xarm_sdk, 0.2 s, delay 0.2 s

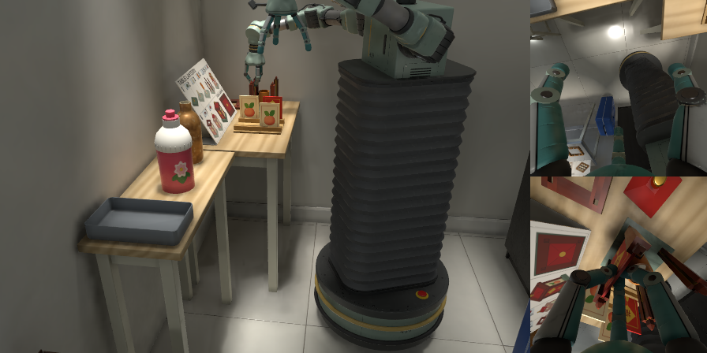R 407 -678 890, 5 -2 -100, -93 37 -5, 1, tips 0 -10 147, 5 5 146, -6 5 145. L 448 69 1202, 0 0 -100, 0 -100 0, 142, tips 0 82 147, 71 -41 147, -71 -41 147. Base. Camera 762 1429 1465, -17 -88 -45, -98 19 -2
right.set_servo_cartesian([407.4, -678.3, 889.8, -177.0, 0.1, -111.5])
right.set_gripper_position(4)
right.move_thumb(0.0, -10.0, 146.5)
right.move_index(5.2, 4.7, 145.8)
right.move_middle(-6.4, 4.7, 145.3)
left.set_servo_cartesian([448.1, 69.0, 1202.4, -179.9, 0.1, 0.1])
left.set_gripper_position(850)
left.move_thumb(0.0, 82.0, 146.6)
left.move_index(71.1, -41.0, 146.5)
left.move_middle(-71.1, -41.0, 146.5)
base.move(0.0, 0.0, 0.0)

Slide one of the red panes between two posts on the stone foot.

right.set_servo_cartesian([408.0, -678.5, 891.5, -177.0, 0.1, -111.5])
right.set_gripper_position(24)
right.move_thumb(0.0, -12.6, 146.8)
right.move_index(7.0, 6.0, 146.2)
right.move_middle(-8.1, 6.0, 145.6)
left.set_servo_cartesian([448.3, 68.8, 1202.1, -179.9, 0.1, 0.1])
